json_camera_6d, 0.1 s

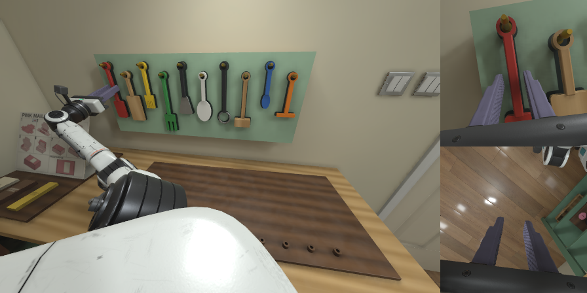R 376 416 -119, 0 88 48, -35 -45 82, 34. L -497 -266 673, 16 -71 69, 99 9 -15, 34. Base. Head 70 29. Camera 487, 0 -88 -48
{"right": {"position": [0.376, 0.416, -0.119], "rotation": [-0.938, 0.169, -0.303, -0.346, -0.450, 0.823], "gripper": 0.034}, "left": {"position": [-0.497, -0.266, 0.673], "rotation": [-0.043, -0.699, -0.714, 0.986, 0.088, -0.145], "gripper": 0.034}, "base": [0.000, 0.000, 0.000], "head": [1.222, 0.505]}

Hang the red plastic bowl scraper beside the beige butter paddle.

{"right": {"position": [0.376, 0.416, -0.119], "rotation": [-0.938, 0.169, -0.303, -0.347, -0.450, 0.823], "gripper": 0.034}, "left": {"position": [-0.497, -0.266, 0.671], "rotation": [-0.043, -0.701, -0.712, 0.986, 0.087, -0.145], "gripper": 0.034}, "base": [0.000, 0.000, 0.000], "head": [1.222, 0.505]}
